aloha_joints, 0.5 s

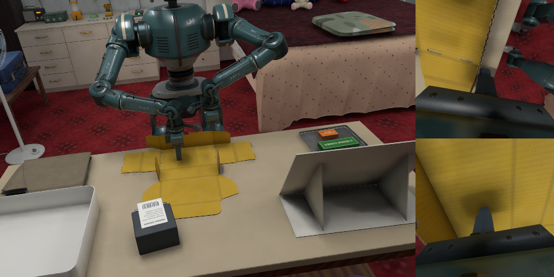R joints 60 21 -86 88 62 -83 -23, 440 -60 815, 1 -2 -100, 100 1 1, 0. L joints 85 29 -117 114 72 -66 0, 348 94 846, 1 0 -100, -100 1 -1, 0. Torso joints 442. Base. Camera 1644 -43 1593, -86 7 -51, 13 99 -8
[1.485, 0.507, -2.041, 1.994, 1.261, -1.147, -0.004, 0.00, 1.052, 0.369, -1.496, 1.531, 1.075, -1.451, -0.403, 0.00, 0.442, 0.000, 0.000, 0.000]

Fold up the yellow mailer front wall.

[1.482, 0.507, -2.040, 1.998, 1.256, -1.145, -0.003, 0.00, 1.062, 0.387, -1.482, 1.578, 1.096, -1.475, -0.387, 0.00, 0.442, 0.000, 0.000, 0.001]
